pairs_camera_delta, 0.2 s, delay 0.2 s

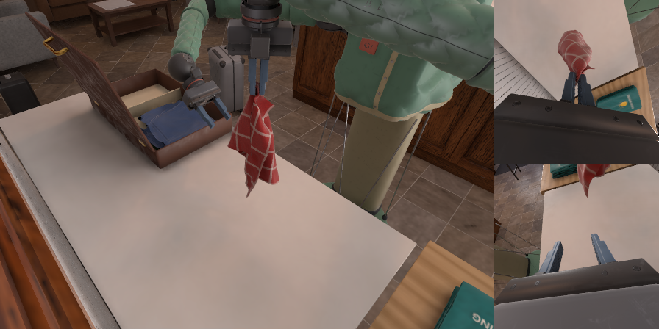R -87 -139 928, 58 81 -10, -72 45 -52, 54. L 20 -153 595, -2 74 67, 100 2 0, 7. Base. Camera 736, 1 -74 -67

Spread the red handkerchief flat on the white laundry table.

R: position x=+15 y=+28 z=-26 rotation rx=-7.8 ry=+4.9 rz=-5.6 grip=-3 | L: position x=+4 y=-9 z=-9 rotation rx=-0.1 ry=+7.1 rz=+6.2 grip=-1 | base forward=+0 left=+0 turn_left=+0.0
